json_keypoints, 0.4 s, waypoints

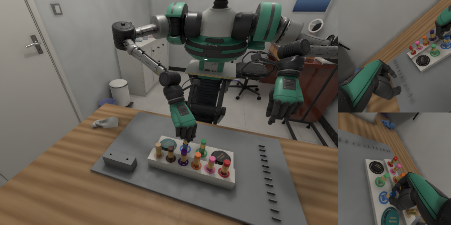R 518 -22 880, 1 0 -100, 71 71 1, 5, tips 15 32 124, 16 61 125, 7 44 69, -10 40 62, -21 40 56. L 427 243 971, -1 -1 -100, -100 -1 1, 15, tips 15 -26 125, 16 -68 126, 6 -43 74, -10 -40 66, -21 -39 60. Base. Camera 928 51 1292, -77 -26 -59, -32 95 0
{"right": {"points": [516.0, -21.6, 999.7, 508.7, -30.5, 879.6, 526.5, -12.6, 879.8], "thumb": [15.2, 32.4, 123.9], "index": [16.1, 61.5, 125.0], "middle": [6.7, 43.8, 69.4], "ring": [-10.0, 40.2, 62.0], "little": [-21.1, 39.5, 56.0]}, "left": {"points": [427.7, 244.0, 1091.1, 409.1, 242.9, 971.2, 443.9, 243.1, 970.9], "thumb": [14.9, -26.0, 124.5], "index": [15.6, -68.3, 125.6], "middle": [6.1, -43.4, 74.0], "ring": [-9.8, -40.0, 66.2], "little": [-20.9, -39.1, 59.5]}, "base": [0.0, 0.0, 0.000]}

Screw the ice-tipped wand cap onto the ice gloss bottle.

{"right": {"points": [515.7, -20.7, 999.4, 507.9, -24.9, 879.3, 526.3, -17.3, 879.5], "thumb": [17.2, 52.4, 116.9], "index": [18.5, 41.3, 118.0], "middle": [6.7, 43.8, 65.5], "ring": [-9.9, 41.1, 57.5], "little": [-21.2, 40.8, 52.5]}, "left": {"points": [427.6, 243.9, 1091.1, 409.0, 242.8, 971.3, 443.8, 243.1, 971.0], "thumb": [15.1, -25.9, 124.5], "index": [15.5, -68.0, 125.5], "middle": [6.0, -43.3, 74.0], "ring": [-9.9, -40.1, 65.5], "little": [-20.7, -39.1, 59.7]}, "base": [-0.1, 0.0, 0.000]}
